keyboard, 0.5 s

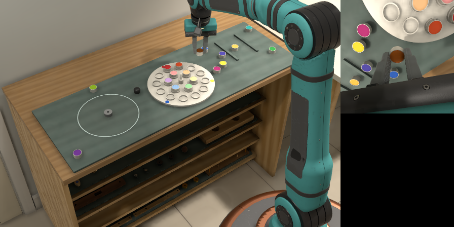R 93 1041 1434, 0 100 0, -100 0 -7, 25. Camera 1123, -1 69 72, 100 2 0

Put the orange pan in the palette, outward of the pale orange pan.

> a20 f18 s22 x10
